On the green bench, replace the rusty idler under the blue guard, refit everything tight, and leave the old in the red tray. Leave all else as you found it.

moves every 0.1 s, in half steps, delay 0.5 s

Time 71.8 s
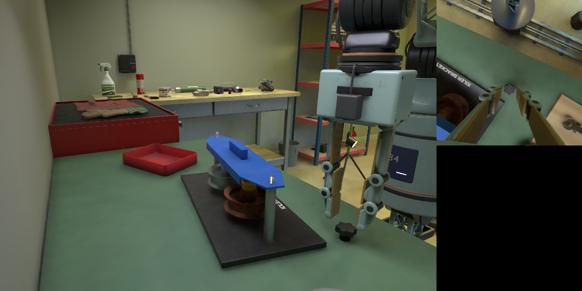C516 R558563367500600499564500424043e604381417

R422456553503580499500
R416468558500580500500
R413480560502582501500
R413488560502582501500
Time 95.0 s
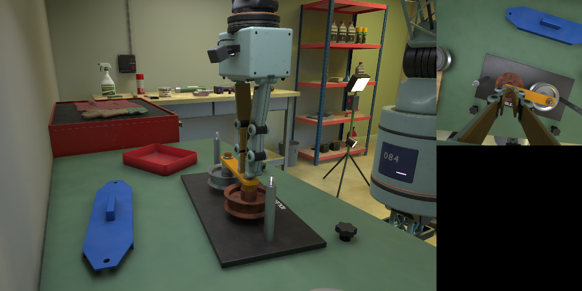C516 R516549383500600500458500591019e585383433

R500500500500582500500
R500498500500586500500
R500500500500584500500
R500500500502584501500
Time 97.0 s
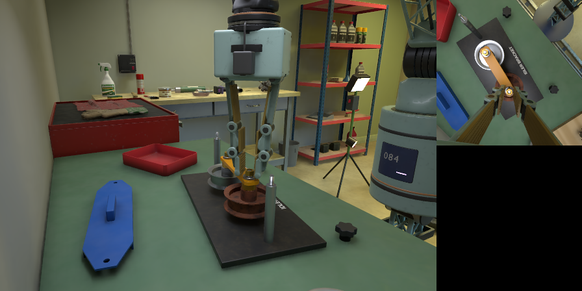C516 R516549383500600500589500454026e586383433

R500500500500584500500
R500500500500584500500
R500500500500584500500
R500500500500586500500
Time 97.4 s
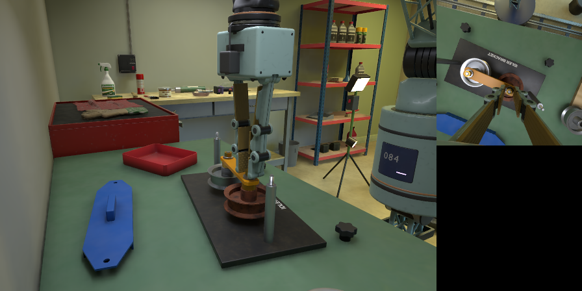C516 R516548383500600500546500411026e586383433

R500500500500586500500
R500500500500584500500
R500500500500584500500
R500500500500586500500
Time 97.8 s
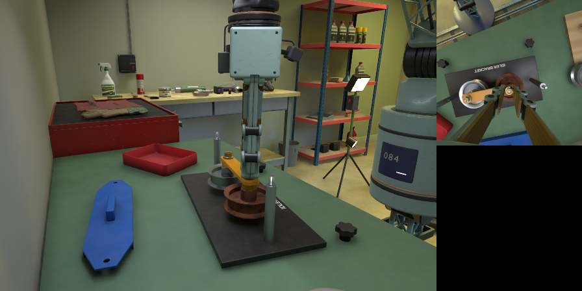C516 R516548383500600500486500401026e586383433

R500500500500584500500
R500500500500584500500
R500500500500584500500
R500500500500578500474
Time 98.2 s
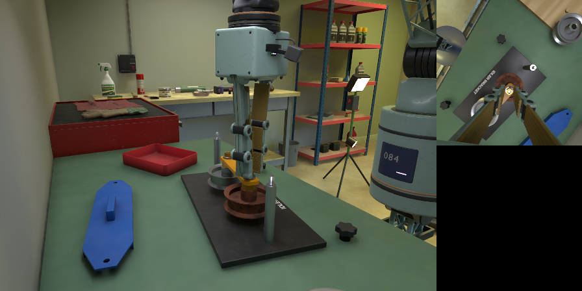C516 R516548383500600500431500428026e586383433

R500500500500548500500
hold
hold
hold
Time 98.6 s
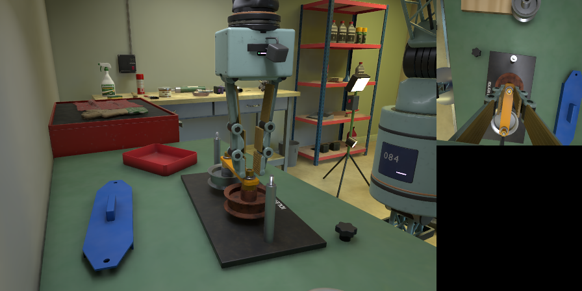C516 R516548383500600500404500473026e586383433

hold
R500500500500492500500
R500500500500462500500
R500500500500432500500
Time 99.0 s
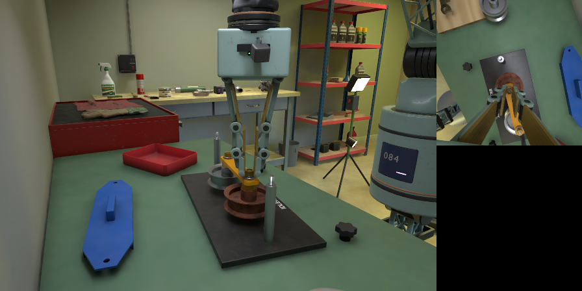C516 R516548383500600500401500510016e586383433

R500500500500418500500
R500500500500416500500
R500500500500416500500
R502500501500416500500
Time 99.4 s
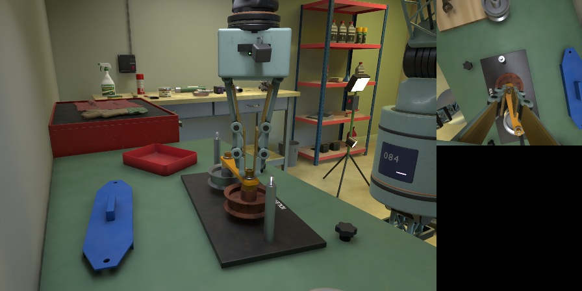C516 R516548383500600500400500508015e586383433

R502500501500416500500
R502500501500416500500
R502500501500414500500
R502500501500414500500
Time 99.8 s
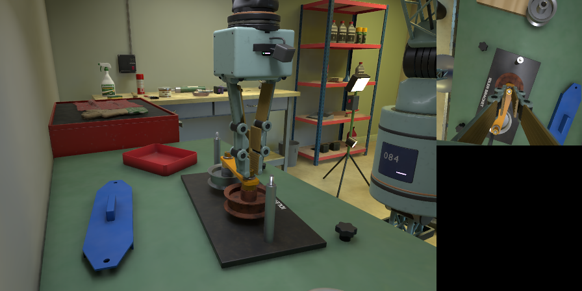C516 R516548383500600500414500448015e586383433

R502500501500416500500
R502500501500416500500
R502500501500416500500
R502500501500416500500
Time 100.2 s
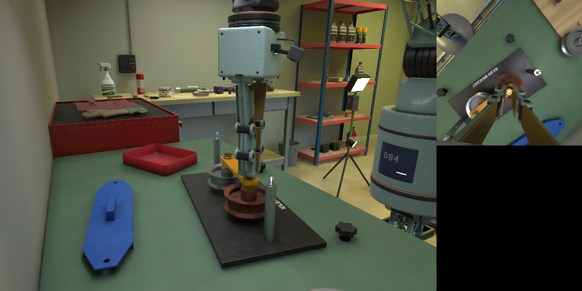C516 R516548383500600500460500408015e586383433

R502500501500414500500
R502500501500414500500
R502500501500416500500
R502500501500416500500
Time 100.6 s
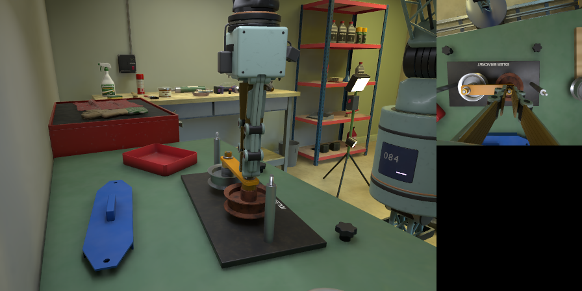C516 R516548383500600500521500402015e586383433

R502500501500416500500
R501500503500416500500
R501500503500414500500
R501500503500414500500
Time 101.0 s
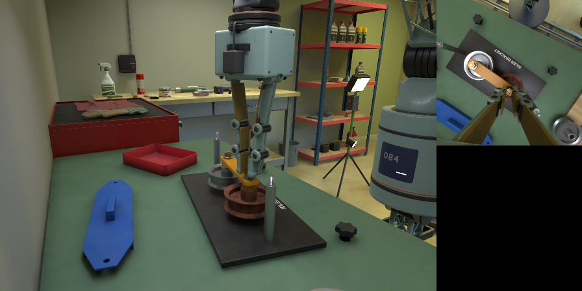C516 R516548383500600500569500427015e586383433

R502500501500416500500
R502500501500416500500
R501500503500416500500
R499500502500416500500
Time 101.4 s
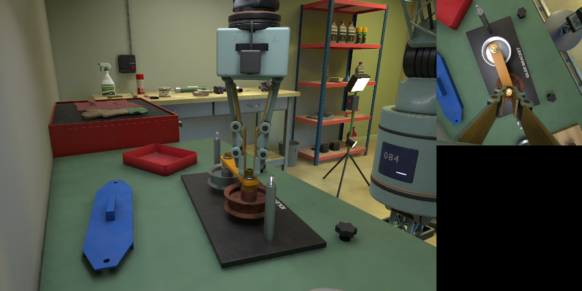C516 R516548383500600500599500488015e586383433

R499500502502414501500
R500500500502416501500
R500500500500416500500
R499498502500416500500
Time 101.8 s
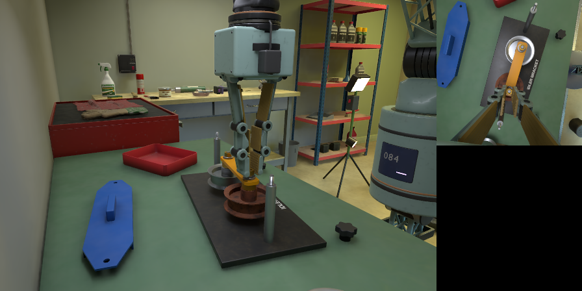C516 R516548383500600499588500548015e586383433

R499498502500414500500
R500496500500414500500
R500496500500416500500
R500496500500428500500
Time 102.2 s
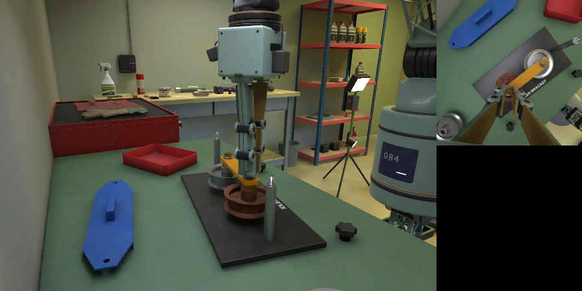C516 R516548383500600500550500587015e586383433

R500496500500460500500
hold
hold
R500496500500500500511
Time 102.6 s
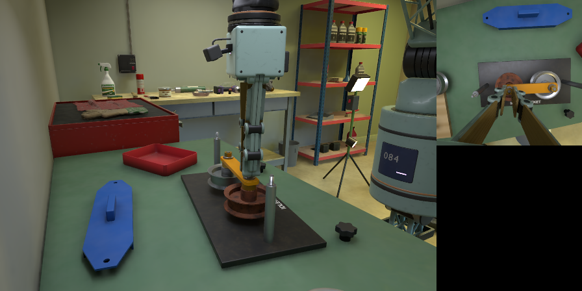C516 R516548383500600500483500599015e586383433

hold
hold
hold
R500502500500502500500
R500502500500528500500
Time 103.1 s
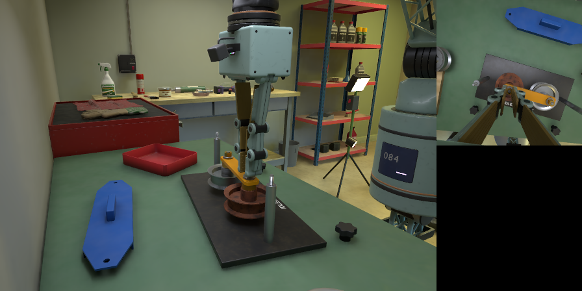C516 R516548383500600500459500591015e586383433

R500504500500560500500
R500504500500580500500
R500502500500586500500
R500500500500586500500
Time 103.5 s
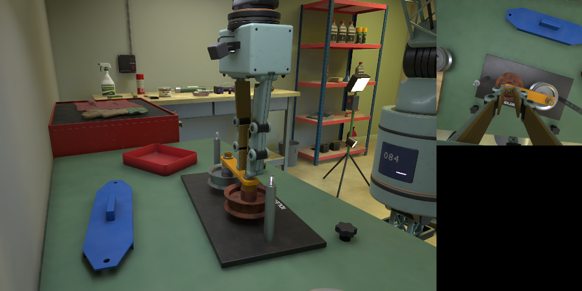C516 R516547383500600500459500591026e586382433

R500500500500586500500
R502500501500584500500
R502500501500584500500
R500500500500584500500
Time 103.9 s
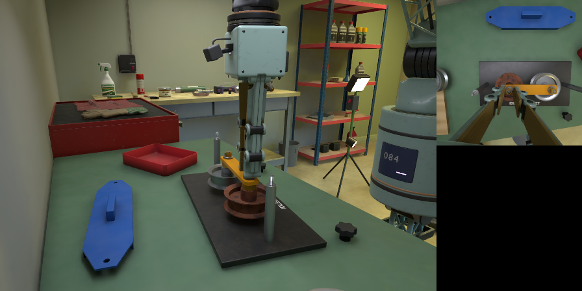C516 R516548383500600500493500600026e586383433

R498500499500584500500
R500500500500584500500
R500500500500584500500
R500500500500586500500
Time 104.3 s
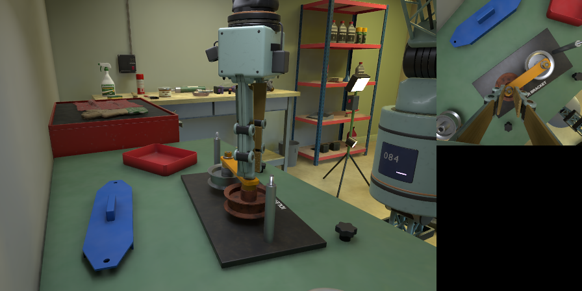C516 R516548383500600500547500588026e586383433

R500500500500586500500
R500500500500584500500
R500500500501584498500
R500500500501584498500
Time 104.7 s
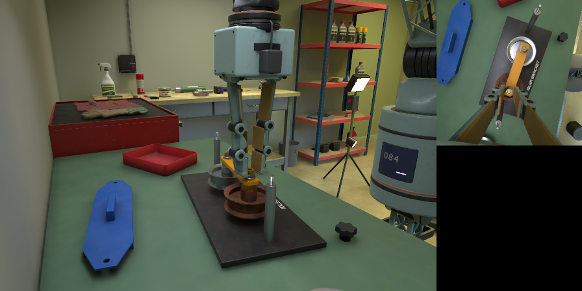C516 R516548383500600500592500539026e586383433

R500500500500584500500
R500500500500584500500
R500500500500584500500
R500500500500584500500
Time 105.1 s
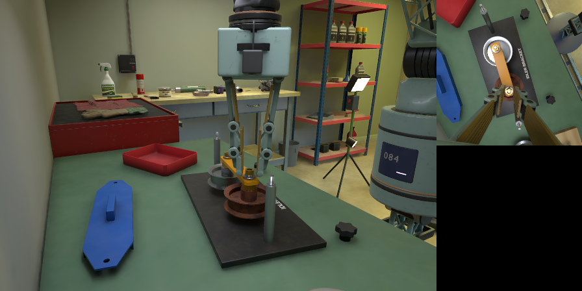C516 R516548383500600500597500477026e586383433

R500500500500584500500
R500500500500586500500
R500502500500586500500
R500500500500586500500
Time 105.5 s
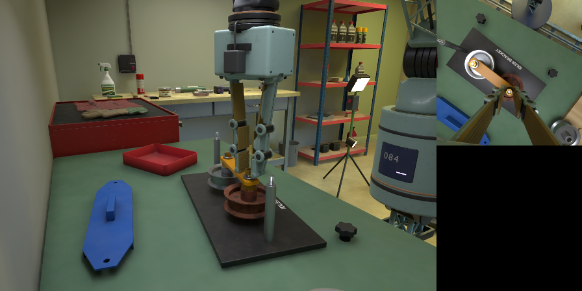C516 R516548383500600500566500425026e586383433

R500498500500584500500
R500500500500584500500
R500500500500584500500
R500500500500584500500
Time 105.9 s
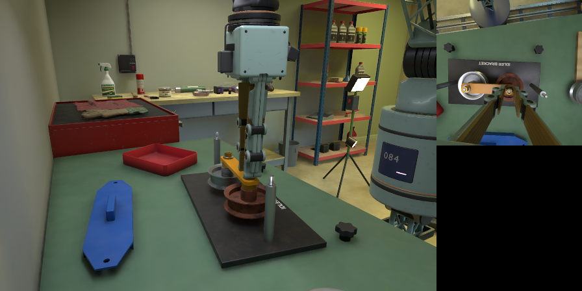C516 R516548383500600500519500402026e586383433

R500500500500584500500
R500500500500586500500
R500500500500586500500
R500500500500584500500
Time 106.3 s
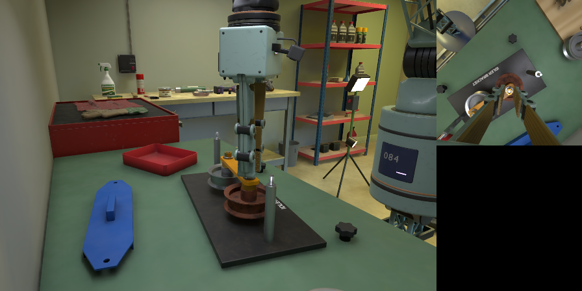C516 R516548383500600500451500413026e586383433

R500500500500578500474
R500500500500550500500
hold
R500500500500502500500
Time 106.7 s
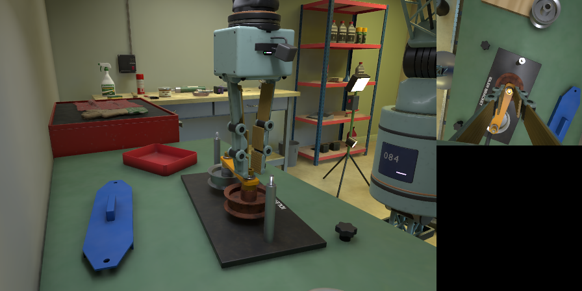C516 R516548383500600500409500458026e586383433

hold
hold
hold
hold
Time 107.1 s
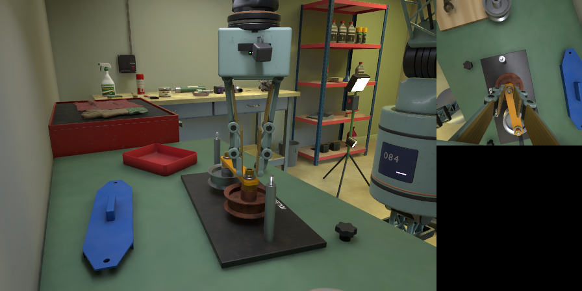C516 R516548383500600500400500507026e586383433

hold
hold
R500500500500494500500
R500500500500466500500
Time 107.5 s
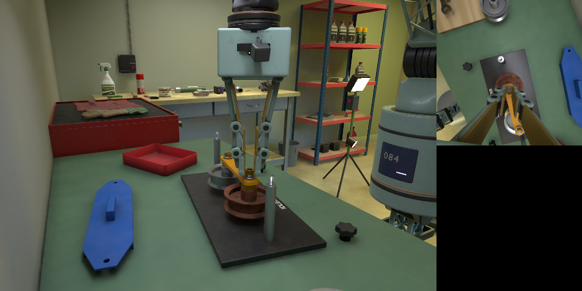C516 R516548383500600500400500510016e586383433

R500500500500434500500
R500500500500418500500
R500500500500414500500
R500500500500414500500
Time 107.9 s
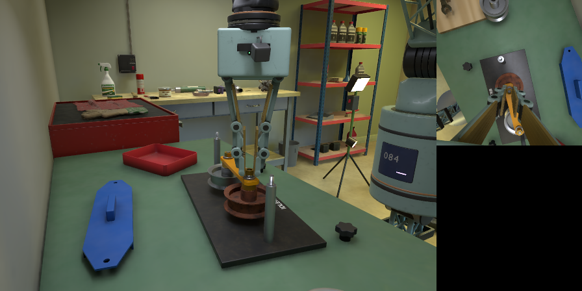C516 R516548383500600500400500510015e586383433

R502500501500414500500
R502500501500414500500
R502500501500416500500
R502500501500416500500
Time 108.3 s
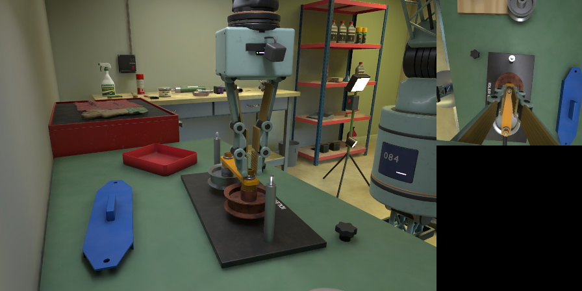C516 R516548383500600500404500471015e586383433

R502500501500416500500
R502500501500416500500
R502500501500414500500
R502498501500414500500
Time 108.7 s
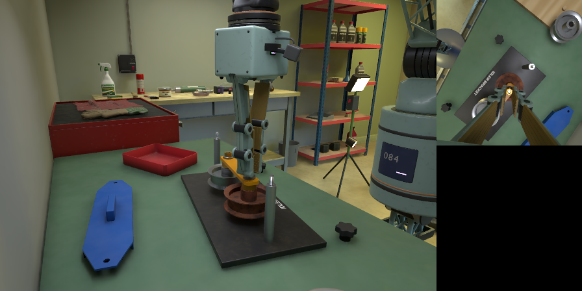C516 R516548383500600500434500425015e586383433

R502498501500414500500
R502496501500416500500
R502496501500416500500
R502494501500424500500
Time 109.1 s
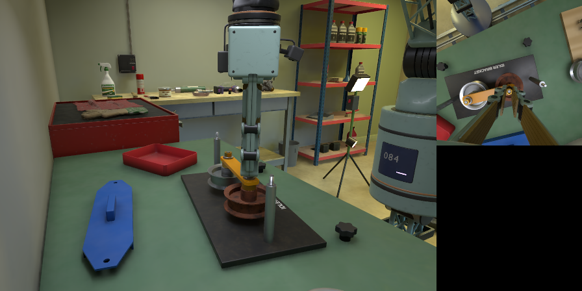C516 R516548383500600500489500401015e586383433

R502494501500456500500
hold
hold
R502494501500466500500
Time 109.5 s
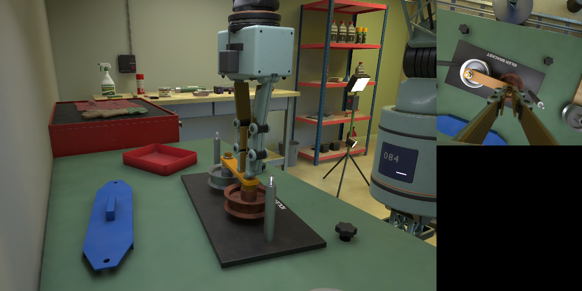C516 R516548383500600500556500417015e586383433

R502494501500430500500
R501494503500416500500
R501494503500416500500
R502494501500416500500
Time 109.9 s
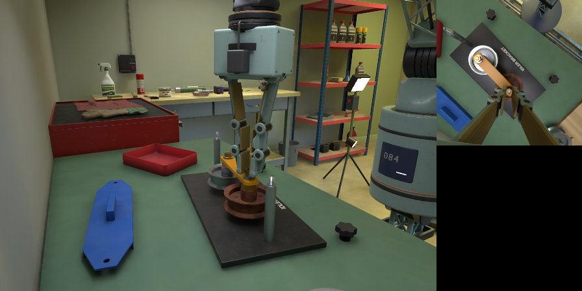C516 R516548383500600500581500442015e586383433

R502494501500414500500
R500496500500414500500
R500500500500416500500
R500502500500416500500
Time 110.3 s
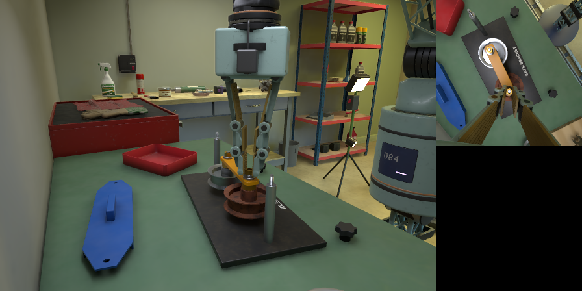C516 R516548383500600500598500478015e586383433

R500500500500416500500
R500500500502414501500
R500500500502414501500
R500498500500416500500
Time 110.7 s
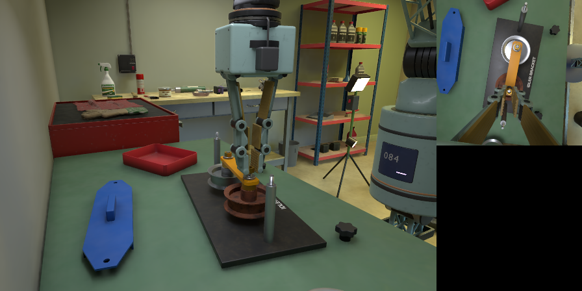C516 R516547383500600499595500532015e586382434

R500500500500416500500
R499500502500414500500
R500500500500414500500
R500500500500426500500
